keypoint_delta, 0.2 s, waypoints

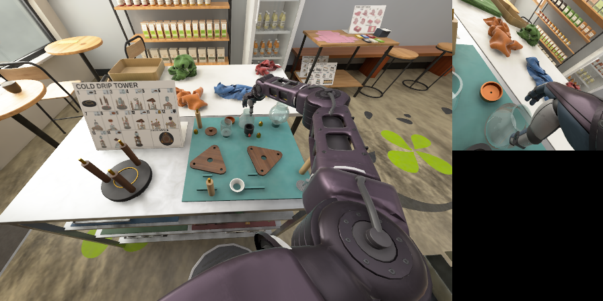R 109 468 634, 0 100 0, -30 0 95, 61, tips 13 2 104, 20 76 105, 5 76 105, -9 34 56, -18 33 50. Base. Head -28 52. Camera 1398, 0 78 62, 100 0 0

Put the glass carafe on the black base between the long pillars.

R500511500494500522508500477t500511500i500487500m500489500r500500500l500500499 B500500500
